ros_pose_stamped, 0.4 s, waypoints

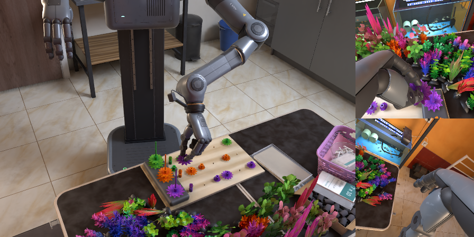R 500 -234 515, 0 0 -100, 100 0 0, 96, tips 17 -13 122, 29 106 123, 6 107 125, -18 107 121. L 617 91 176, 15 -43 -89, -81 -57 13, 0, tips 17 -35 124, 24 -58 125, 6 -44 68, -13 -41 61. Camera 1417 -81 929, -79 14 -60, 15 99 3
right_pose: {position: {x: 0.5003, y: -0.2344, z: 0.5146}, orientation: {x: -0.707, y: -0.707, z: 0.000, w: 0.000}}
right_gripper: {position: 0.0960}
right_thumb: {thumb_x: 0.0169, thumb_y: -0.0127, thumb_z: 0.1219}
right_index: {index_x: 0.0291, index_y: 0.1060, index_z: 0.1235}
right_middle: {middle_x: 0.0056, middle_y: 0.1070, middle_z: 0.1246}
right_ring: {ring_x: -0.0180, ring_y: 0.1068, ring_z: 0.1211}
left_pose: {position: {x: 0.6171, y: 0.0913, z: 0.1761}, orientation: {x: 0.868, y: -0.436, z: 0.171, w: 0.163}}
left_gripper: {position: 0.0000}
left_thumb: {thumb_x: 0.0166, thumb_y: -0.0347, thumb_z: 0.1238}
left_index: {index_x: 0.0245, index_y: -0.0583, index_z: 0.1251}
left_middle: {middle_x: 0.0056, middle_y: -0.0436, middle_z: 0.0683}
left_ring: {ring_x: -0.0133, ring_y: -0.0414, ring_z: 0.0606}

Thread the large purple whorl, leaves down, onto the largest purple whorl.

right_pose: {position: {x: 0.5003, y: -0.2342, z: 0.5146}, orientation: {x: -0.707, y: -0.707, z: 0.000, w: 0.000}}
left_pose: {position: {x: 0.6316, y: 0.0731, z: 0.1740}, orientation: {x: 0.868, y: -0.436, z: 0.172, w: 0.164}}
left_thumb: {thumb_x: 0.0187, thumb_y: -0.0398, thumb_z: 0.1225}
left_index: {index_x: 0.0244, index_y: -0.0527, index_z: 0.1233}
left_middle: {middle_x: 0.0056, middle_y: -0.0436, middle_z: 0.0684}
left_ring: {ring_x: -0.0133, ring_y: -0.0414, ring_z: 0.0607}
